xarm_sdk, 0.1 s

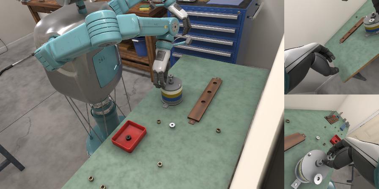R 488 -107 105, 0 0 -100, -12 -99 0, 17, tips 14 30 124, 25 62 126, 7 63 125. L 470 230 170, 0 0 -100, -97 25 0, 30, tips 15 -24 125, 23 -70 126, 6 -69 125. Base. Camera 722 -700 606, -38 66 -65, 91 39 -14
right.set_servo_cartesian([488.0, -107.2, 104.6, 180.0, 0.2, -7.1])
right.set_gripper_position(150)
right.move_thumb(13.6, 30.5, 124.5)
right.move_index(24.8, 61.9, 126.1)
right.move_middle(6.7, 63.0, 125.2)
left.set_servo_cartesian([470.4, 230.5, 169.6, 179.9, -0.1, -104.3])
left.set_gripper_position(265)
left.move_thumb(14.7, -24.4, 124.6)
left.move_index(23.4, -69.5, 125.5)
left.move_middle(6.2, -69.1, 125.2)
base.move(0.0, 0.0, 0.0)

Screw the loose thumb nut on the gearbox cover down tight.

right.set_servo_cartesian([488.1, -107.1, 105.6, 180.0, 0.2, 19.4])
right.set_gripper_position(183)
right.move_thumb(13.6, 28.5, 124.5)
right.move_index(24.7, 63.5, 126.0)
right.move_middle(6.7, 66.0, 125.2)
left.set_servo_cartesian([470.3, 230.4, 169.5, 179.9, -0.1, -104.3])
left.set_gripper_position(269)
left.move_thumb(14.9, -24.5, 124.7)
left.move_index(23.4, -69.6, 125.5)
left.move_middle(6.1, -69.6, 125.2)
base.move(-0.1, -0.1, 0.0)
